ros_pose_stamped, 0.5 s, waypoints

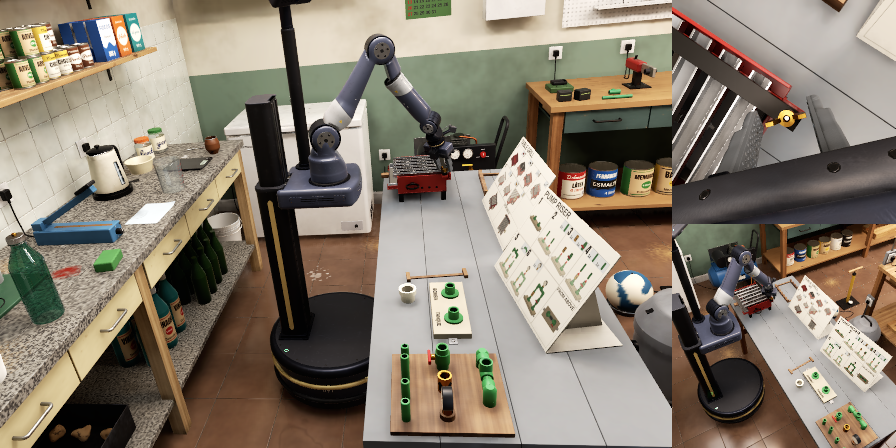R 508 157 152, 24 29 -93, 77 -64 0, 45. Base. Camera 392 -1846 914, -16 88 -44, 99 12 -10
pose: {position: {x: 0.5082, y: 0.1570, z: 0.1522}, orientation: {x: -0.887, y: -0.419, z: -0.175, w: 0.081}}
gripper: {position: 0.0449}
base: {forward: 0.0000, left: 0.0000, turn_left: 0.000}

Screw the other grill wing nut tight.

pose: {position: {x: 0.5086, y: 0.1562, z: 0.1534}, orientation: {x: -0.904, y: -0.427, z: -0.016, w: 0.007}}
base: {forward: -0.0001, left: 0.0002, turn_left: 0.000}
